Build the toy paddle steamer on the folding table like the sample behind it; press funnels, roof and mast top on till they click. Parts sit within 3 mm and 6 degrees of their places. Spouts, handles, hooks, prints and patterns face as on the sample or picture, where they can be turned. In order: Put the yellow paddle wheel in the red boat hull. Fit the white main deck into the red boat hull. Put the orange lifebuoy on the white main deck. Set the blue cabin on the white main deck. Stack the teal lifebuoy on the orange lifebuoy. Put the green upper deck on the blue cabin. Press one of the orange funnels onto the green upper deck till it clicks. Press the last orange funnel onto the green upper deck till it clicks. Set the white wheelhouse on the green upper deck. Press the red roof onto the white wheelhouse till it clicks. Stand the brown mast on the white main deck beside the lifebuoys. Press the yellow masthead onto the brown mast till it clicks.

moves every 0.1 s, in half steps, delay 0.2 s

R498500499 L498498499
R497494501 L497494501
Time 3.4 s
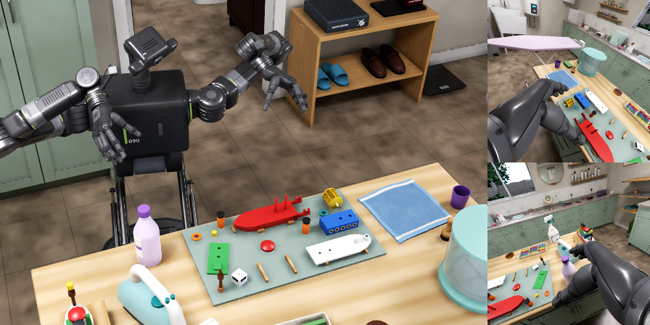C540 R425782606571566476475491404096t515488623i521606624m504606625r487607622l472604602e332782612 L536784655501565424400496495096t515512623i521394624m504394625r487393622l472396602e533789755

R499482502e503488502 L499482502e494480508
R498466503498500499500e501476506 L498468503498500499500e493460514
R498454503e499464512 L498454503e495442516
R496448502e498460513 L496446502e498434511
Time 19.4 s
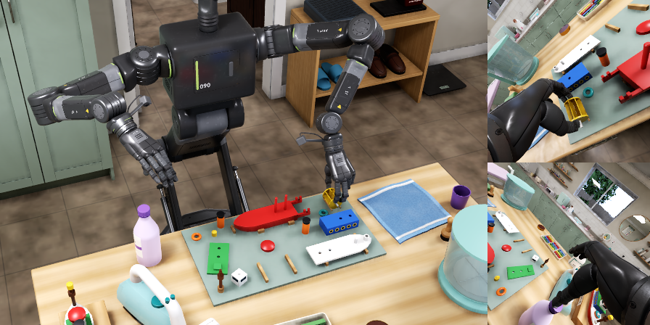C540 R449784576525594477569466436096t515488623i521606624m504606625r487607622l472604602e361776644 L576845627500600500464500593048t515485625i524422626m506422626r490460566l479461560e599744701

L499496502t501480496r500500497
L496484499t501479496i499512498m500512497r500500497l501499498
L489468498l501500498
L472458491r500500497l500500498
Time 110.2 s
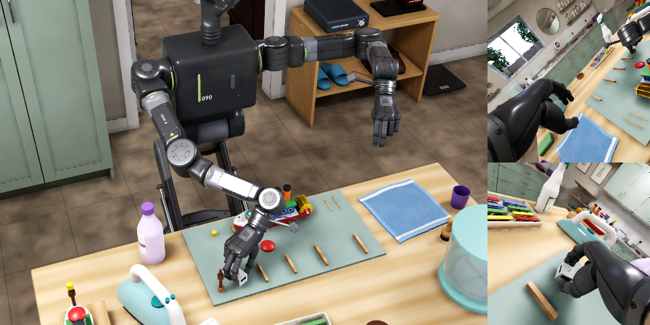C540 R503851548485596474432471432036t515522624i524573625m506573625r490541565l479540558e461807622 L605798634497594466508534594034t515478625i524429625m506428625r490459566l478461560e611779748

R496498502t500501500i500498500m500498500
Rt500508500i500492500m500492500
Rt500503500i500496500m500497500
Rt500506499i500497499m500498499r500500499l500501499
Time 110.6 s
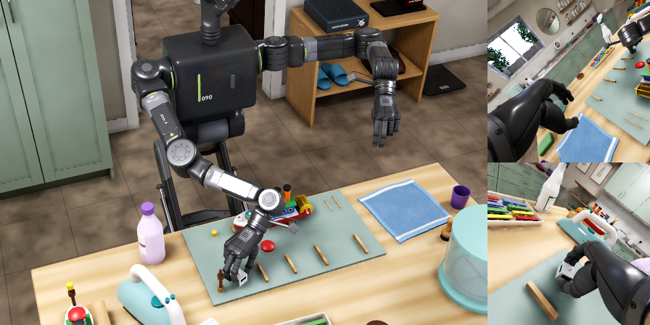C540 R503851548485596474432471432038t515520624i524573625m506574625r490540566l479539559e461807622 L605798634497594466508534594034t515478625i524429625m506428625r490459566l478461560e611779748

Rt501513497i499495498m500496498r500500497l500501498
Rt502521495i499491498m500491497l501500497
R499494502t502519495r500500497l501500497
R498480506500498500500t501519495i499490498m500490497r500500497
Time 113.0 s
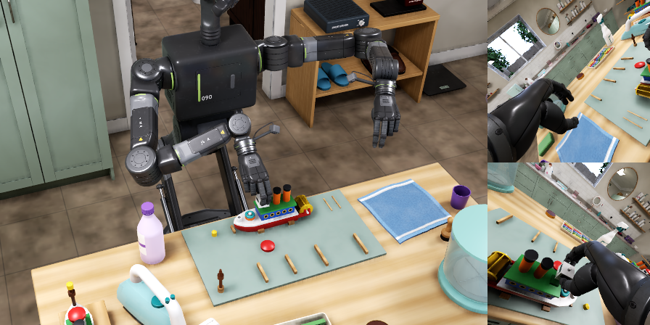C540 R519828602513597479527476407028t515526624i524568625m506569624r490542556l478542551e432809616 L605798634497594466508534594034t515478625i524429625m506428625r490459566l478461560e611779748

R498502503500498500500
R497498501
hold
hold
hold
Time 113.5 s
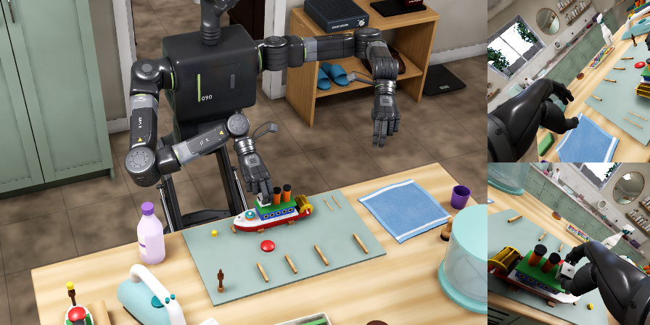C540 R520830606515597480533476409028t515526624i524568625m506569624r490542556l478542551e431810616 L605798634497594466508534594034t515478625i524429625m506428625r490459566l478461560e611780748

hold
R498500499
Rt503521494m499491498r500501499
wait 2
R496500499503500499500
R496502499505500496500
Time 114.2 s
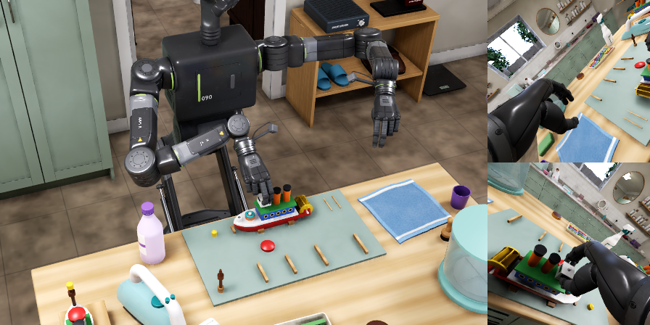C540 R520830606515597480533476409028t516526624i524568625m506568625r490543556l478542550e431810616 L605798634497594466508534594034t515478625i524429625m506428625r490459566l478461560e611780748

R496506499
R497510501
R499512502500500500500
R499510502
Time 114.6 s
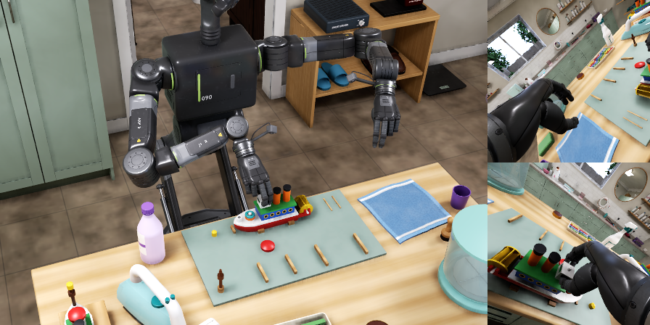C540 R520831605517597482533478408028t516526624i524568625m506568625r490543555l478542550e430811616 L605798634497594466508534594034t515478625i524429625m506428625r490459566l478461560e611780748

hold
R497502501
hold
hold
Rt501511498i499495499m500496499
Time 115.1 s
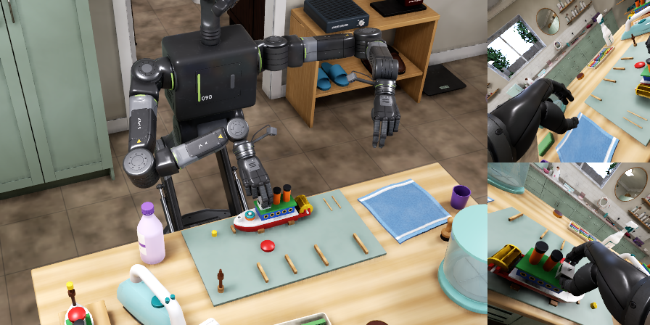C540 R520833605517597482533477408029t516525624i524569625m506569625r490543555l478542550e430812616 L605798634497594466508534594034t515478625i524429625m506428625r490459566l478461560e611780748

Rt499500500i500499500m500499500
Rt500499500i500501500m500501500
Rt500499500i500502500m500502500
Rt500498500i500502500m500502500
Rt500498500i500503500m500503500
Rt500493500i500506500m500505500r500499504l500498503
Rt500495500i500505500m500505500l500499503
Rt499495500r500498507l501498506
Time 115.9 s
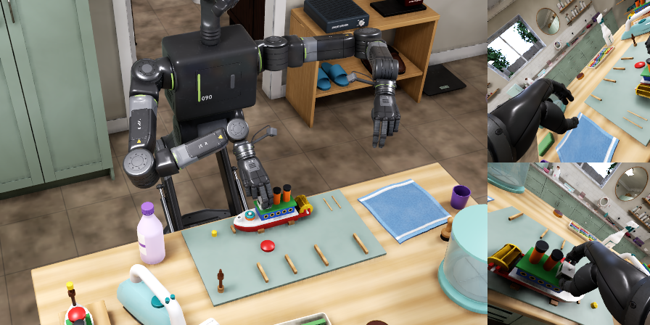C540 R520834605516597482533478408034t516523624i524571625m506571625r490543555l478542550e430812616 L605798634497594466508534594034t515478625i524429625m506428625r490459566l478461560e611780748

Rr500499504l501499503
Rt499497500r500500502l501498503
Rr500500502l501499503
Rt499497500
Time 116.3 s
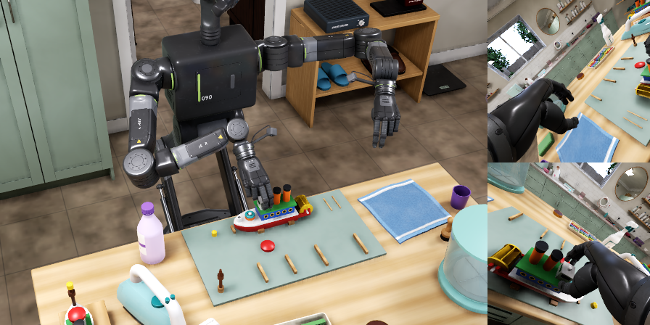C540 R520833605516597482533478408043t515518624i524576625m506576625r490541562l478540556e430812616 L605798634497594466508534594034t515478625i524429625m506428625r490459566l478461560e611780748

R497498501r500500502
R497486501r500500502l500500501
R497466501t500500501
R499446494502498501500t500501500
R501434484503492502500t501502500
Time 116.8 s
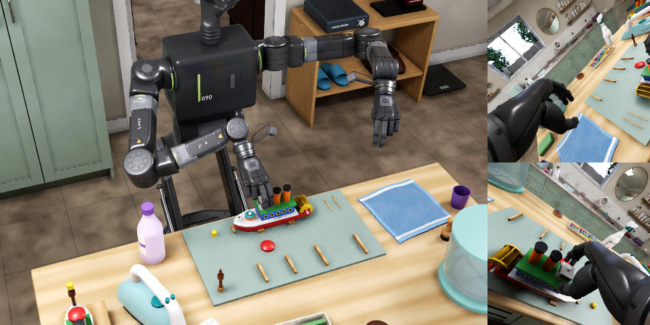C540 R520832605516597482533478408046t514515624i524576625m506576625r490541565l479539559e430812616 L605798634497594466508534594034t515478625i524429625m506428625r490459566l478461560e611780748

R502444465507484507500t501496500i500505500m500505500
R503468445509478511500
R506500430512472515500t500496500e487474491
R508532426512470515500e491486496
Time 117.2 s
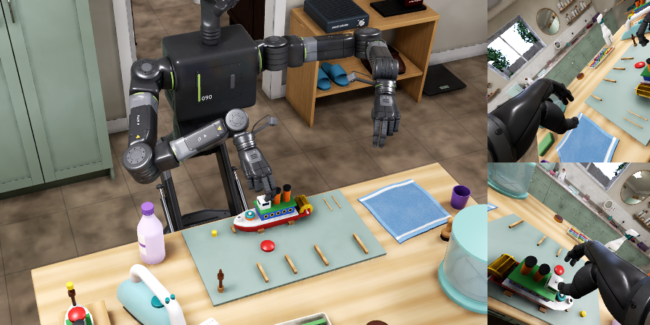C540 R521821601514598487540482410049t515515625i524579625m506579625r490541565l479539559e431806614 L605798634497594466508534594034t515478625i524429625m506428625r490459566l478461560e611780748

R508558431512472515500
R506580440508474513500
R506586454506480509500
R504576469503486507500
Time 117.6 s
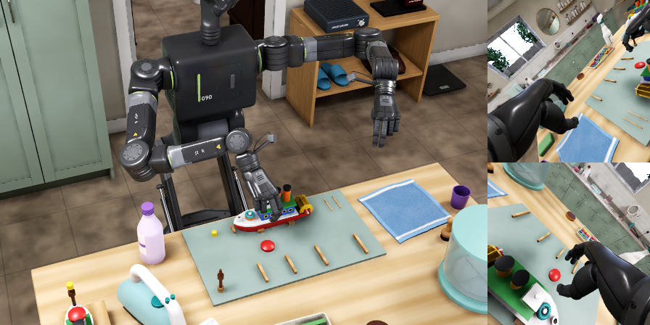C540 R522829586504600498559496419054t515512624i524581625m506581625r490541565l479539559e429803613 L605798634497594466508534594034t515478625i524429625m506428625r490459566l478461560e611779748

R501552484502492504500
R497524493
hold
hold
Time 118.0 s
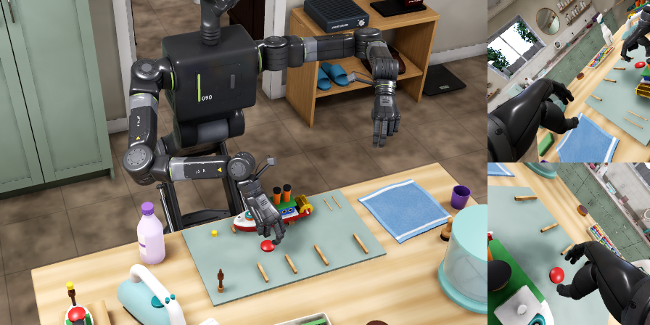C540 R523842580500600501566501425054t515512624i524581625m506581625r490541565l479539559e431807615 L605798634497594466508534594034t515478625i524429625m506428625r490459566l478461560e611779748

hold
R498510503497496501500
R498522503497492501500
R496536502498492499500
R497544501t500503500i500498500m500498500
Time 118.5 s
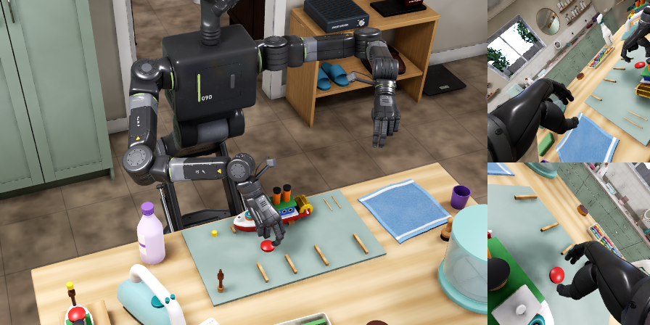C540 R523843580500600500567500426054t515512624i524581625m506581625r490541565l479539559e430808615 L605798634497594466508534594034t515478625i524429625m506428625r490459566l478461560e611779748

R497540501t500506500i499498500
R499526502t500502500
R499512502t500504500i500498500m500498500
Rt500499500i500499500m500499500
